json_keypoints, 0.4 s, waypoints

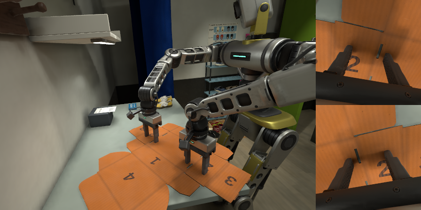R 526 -11 15, 0 0 -100, 45 -89 0, 60. L 414 213 15, 0 0 -100, 44 -90 0, 60. Base. Camera 617 599 412, -20 -91 -36, -97 24 -7
{"right": {"points": [525.7, -11.8, 135.0, 508.1, 24.3, 15.1, 543.9, -47.3, 15.0]}, "left": {"points": [414.5, 212.9, 135.0, 432.3, 176.9, 15.0, 396.7, 248.6, 14.9]}, "base": [0.0, 0.0, 0.000]}

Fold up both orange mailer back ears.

{"right": {"points": [515.9, -46.4, 131.1, 503.1, -8.3, 11.1, 527.8, -84.5, 11.0]}, "left": {"points": [439.9, 190.5, 131.0, 452.1, 152.4, 11.0, 427.7, 228.6, 11.0]}, "base": [-0.1, -0.1, 0.000]}
